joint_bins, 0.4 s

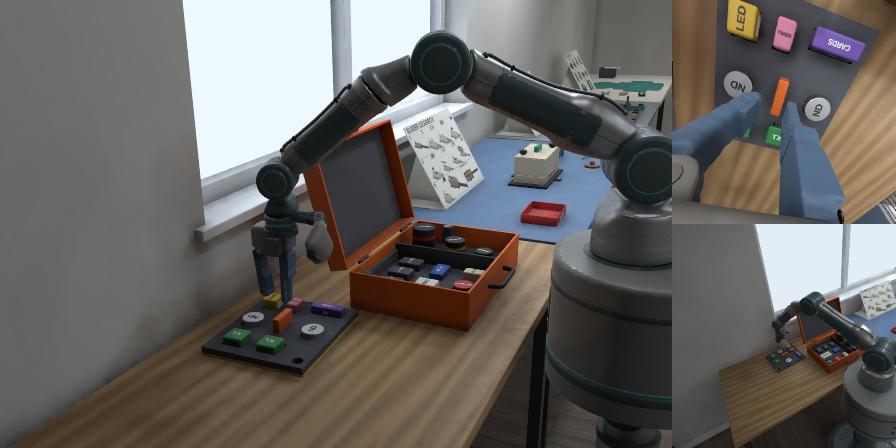R joints -29 57 74 0 49 -72, 623 331 101, 1 0 -100, -98 -20 -1, 29. Torso joints 251. Base. Camera -247 1276 685, 58 -75 -32, -80 -60 -3

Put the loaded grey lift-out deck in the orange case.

128 145 125 128 115 128 83 128 128 128 128
